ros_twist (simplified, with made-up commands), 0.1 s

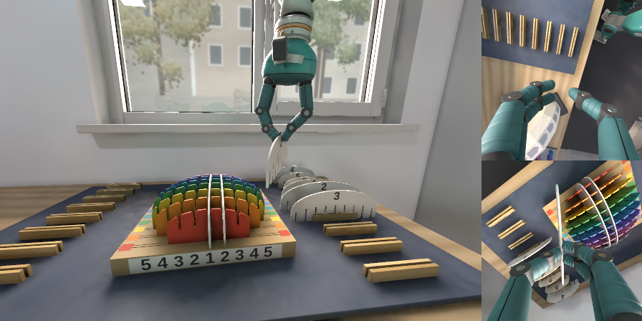R 520 12 203, 1 7 -100, 18 98 7, 0, tips 0 -8 145, 12 8 146, -12 7 147. L 244 477 259, 5 2 -100, -90 -44 -6, 20, tips 0 19 145, 12 -18 147, -12 -18 147. Base. Head 12 12. Camera 189 19 219, 96 20 -21, 21 -98 0

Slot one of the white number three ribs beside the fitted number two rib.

right_twist: {linear: {x: 0.004, y: 0.093, z: 0.003}, angular: {x: 0.02, y: -0.07, z: 0.72}}
right_gripper: {position: 0.000}
right_thumb: {thumb_x: 0.000, thumb_y: 0.000, thumb_z: 0.000}
right_index: {index_x: 0.000, index_y: 0.000, index_z: 0.000}
right_middle: {middle_x: 0.000, middle_y: 0.000, middle_z: 0.000}
left_twist: {linear: {x: 0.000, y: 0.000, z: 0.000}, angular: {x: 0.00, y: 0.00, z: 0.00}}
left_gripper: {position: 0.020}
left_thumb: {thumb_x: 0.000, thumb_y: 0.000, thumb_z: 0.000}
left_index: {index_x: 0.000, index_y: 0.000, index_z: 0.000}
left_middle: {middle_x: 0.000, middle_y: 0.000, middle_z: 0.000}
cmd_vel: {linear: {x: 0.000, y: 0.000}, angular: {z: 0.00}}
head: {pan: 0.00, tilt: 0.00}
